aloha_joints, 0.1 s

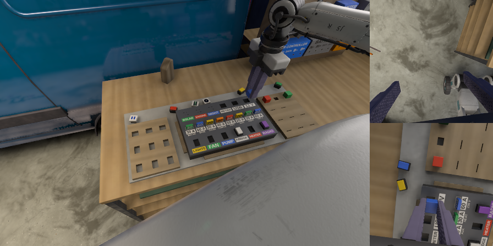R joints 77 78 -79 99 -93 89 -57, 417 -457 91, 0 -1 -100, -98 21 0, 21. L joints 121 79 -92 111 -73 114 -133, 349 400 276, 0 0 -100, 20 -98 0, 128. Torso joints 287. Base. Head -28 53. Camera 135 -34 506, 53 -28 -80, -47 -88 0
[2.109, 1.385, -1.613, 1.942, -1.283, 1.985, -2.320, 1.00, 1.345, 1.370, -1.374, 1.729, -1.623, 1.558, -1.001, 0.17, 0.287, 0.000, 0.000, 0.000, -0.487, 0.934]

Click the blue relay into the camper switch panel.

[2.110, 1.385, -1.614, 1.942, -1.282, 1.985, -2.320, 1.00, 1.341, 1.276, -1.361, 1.782, -1.636, 1.577, -0.858, 0.00, 0.287, 0.000, 0.000, 0.000, -0.488, 0.933]
